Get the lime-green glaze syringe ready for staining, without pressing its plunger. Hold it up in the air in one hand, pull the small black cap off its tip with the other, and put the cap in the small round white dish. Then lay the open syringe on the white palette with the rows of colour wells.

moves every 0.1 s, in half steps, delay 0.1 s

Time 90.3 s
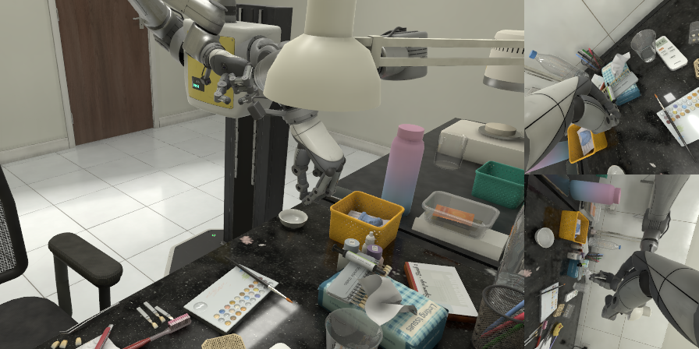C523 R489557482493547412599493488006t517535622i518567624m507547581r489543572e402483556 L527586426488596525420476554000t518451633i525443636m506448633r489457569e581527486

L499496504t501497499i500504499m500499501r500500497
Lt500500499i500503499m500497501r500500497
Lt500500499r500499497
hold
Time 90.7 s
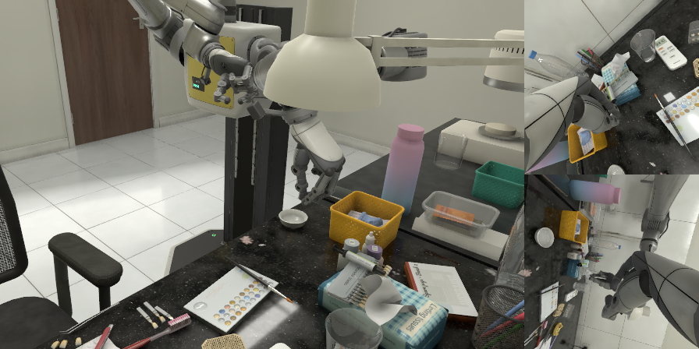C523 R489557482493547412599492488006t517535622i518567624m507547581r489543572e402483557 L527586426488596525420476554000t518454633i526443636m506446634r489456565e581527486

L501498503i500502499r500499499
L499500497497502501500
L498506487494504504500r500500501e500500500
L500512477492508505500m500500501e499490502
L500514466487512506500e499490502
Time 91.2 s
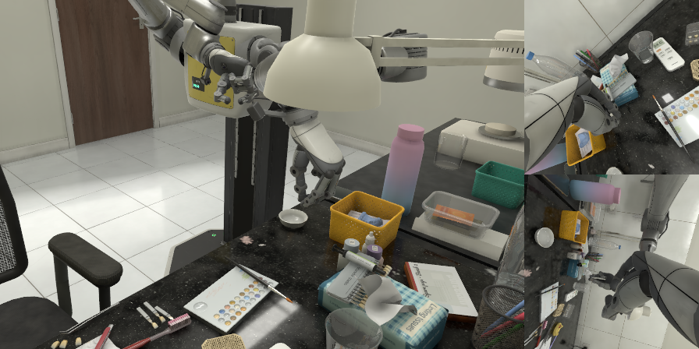C523 R489557482493547412599492488006t517535622i518567624m507547581r489543572e402483557 L526587424487596524421475556000t518454633i526443635m506446634r489455564e581527486

L499518457482518508500e499492502
L500520449479522510500e502490505
L504520442476526508500e502482507
L507518439475532506500e498476506
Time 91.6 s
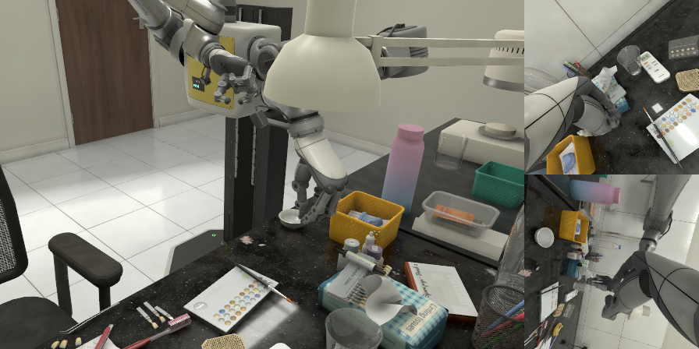C523 R489557482493547412599492488006t517535622i518567624m507547581r489543572e402483557 L526592412483598513432479570000t518454633i526443635m506447634r489455565e581523487

L507516439473540505500e499474508
L510514444471546502500e500474511
L513512452473550499500t500497500
L516508461474556497500
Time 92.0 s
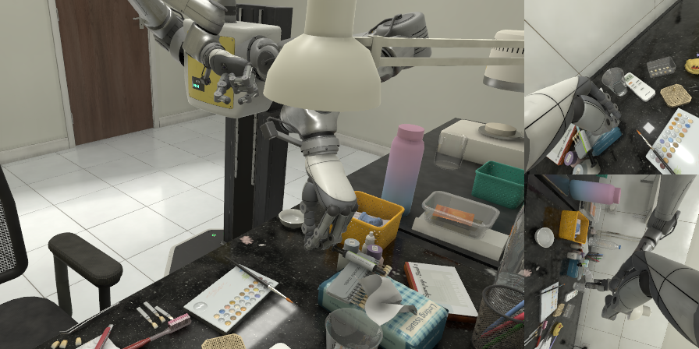C523 R489557482493547412599492488006t517535622i518567624m507547581r489543572e402483557 L528596399484599501457492590000t518454633i526443635m506447634r489455565e581517489

L517508476476560496500
L518510492481564493500e498470512
L527508508487562489500e500474513
L538502518490560488500
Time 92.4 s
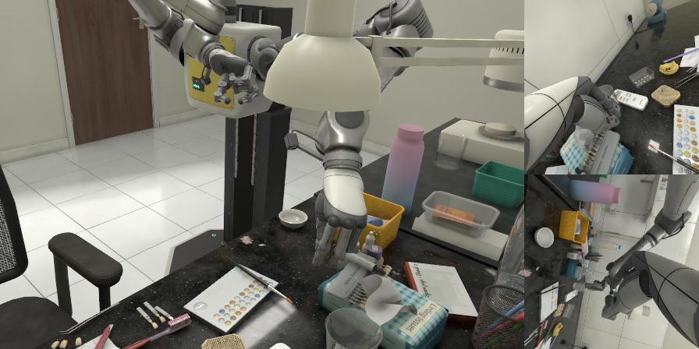C523 R489556482493547412599492488006t517535622i518567624m507547581r489543572e402483557 L532599394487599493501507600000t518453634i526443636m506446635r489455565e580509492

L547498530494558487500
L551496542498554489500i499503500
L552494549502548490500
L549492554503544491500i499503499
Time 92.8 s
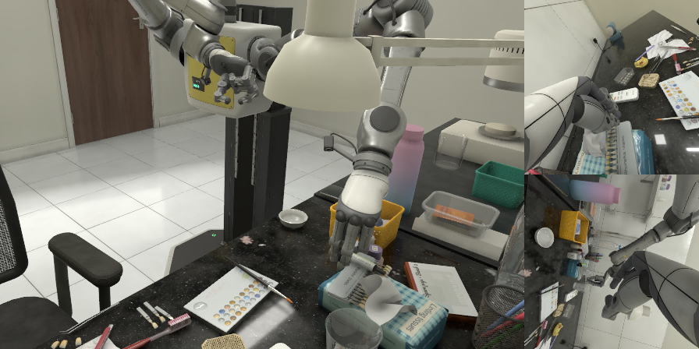C523 R489557482493547412599492488006t517535622i518567624m507547581r489543572e402483557 L542599400494600493542509590000t518453634i526443636m506446635r489455565e579501496

L545490552505538491500r500500501
L540490549507532492500
L531492543506526494500i499503499r500500502e492486504
L524492534506520496500r500500501e499494504
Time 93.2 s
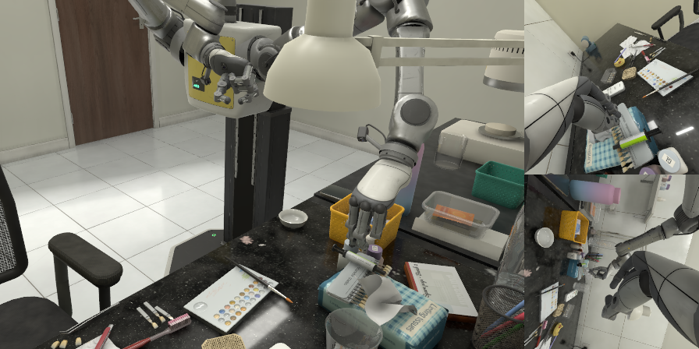C523 R489557482493547412599492488006t517535622i518567624m507547581r489543572e402483557 L552597410499600498565503576000t518453634i526443636m506446635r489455566e576494498

L517492523505512498500
Lr500500499
hold
hold
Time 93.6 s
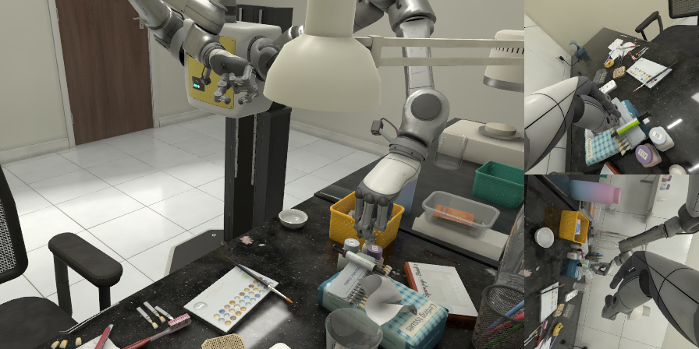C523 R489557482493547412599492488006t517535622i518567624m507547581r489543572e402483557 L555596413500600500570500571000t518453634i526443636m506446635r489455567e576493499

hold
L501498504
L501502504t500499499i499501499m500499500r500500501
L499508504t499505500i500496500m501493501r500501503
L499516504t498511500i501491500m501488501r500501505
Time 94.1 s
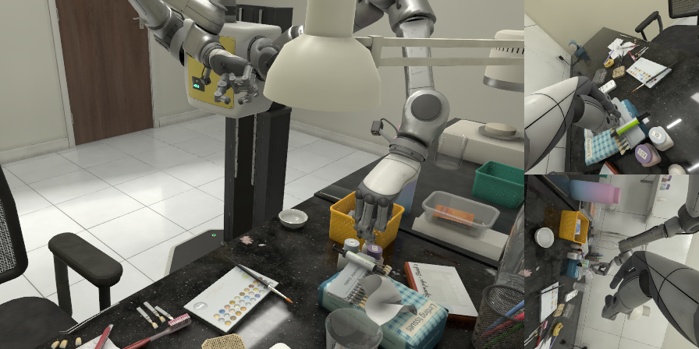C523 R489557482493547412599492488006t517535622i518567624m507547581r489543572e402483557 L555597413500600500570500571000t518454634i526443636m506446635r489456566e576494499

L498520506t498512501i501491500m500488501r500501505
L498524506499500502500i499493500
L498526506i499497500m500497500
L498528506t500501500
